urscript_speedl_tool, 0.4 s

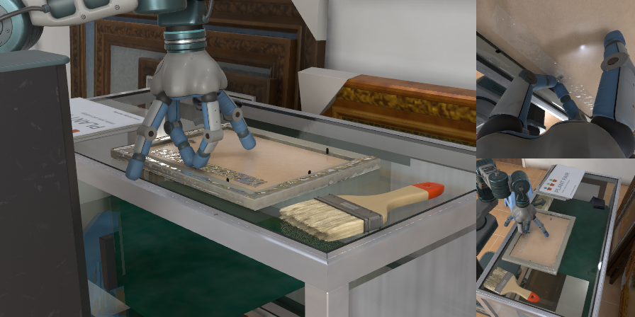R -74 296 1010, 3 100 -4, 65 -5 -76, 1, tips 0 -11 155, 106 0 151, 0 9 155, -107 0 151. Camera 323, -1 28 96, 100 3 0

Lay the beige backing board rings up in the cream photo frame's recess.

speedl(in_tool([0.000, 0.000, 0.000, 0.00, 0.00, 0.00]), a=5)
rq_move(153)
set_thumb([0.000, -0.047, 0.000])
set_index([0.022, 0.000, -0.019])
set_middle([0.000, 0.033, 0.003])
set_ring([-0.014, 0.000, -0.014])
